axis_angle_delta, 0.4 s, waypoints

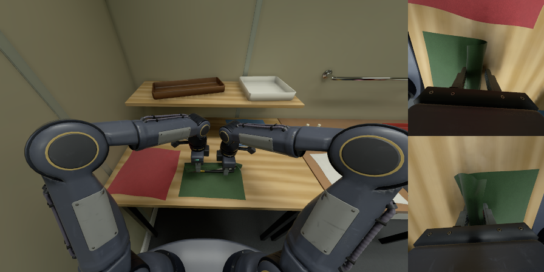R 416 -98 17, 0 0 -100, -100 3 0, 30. L 423 24 42, 0 0 -100, 100 -2 0, 42. Base. Head 0 42. Camera 56 0 549, 74 0 -67, 0 -100 0

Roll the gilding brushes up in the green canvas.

right position: 0.0 0.0 0.0; rotation: 0.71 -0.23 0.67 0.1; gripper: 2.7
left position: 0.0 0.0 -1.1
head: 0.0 0.1
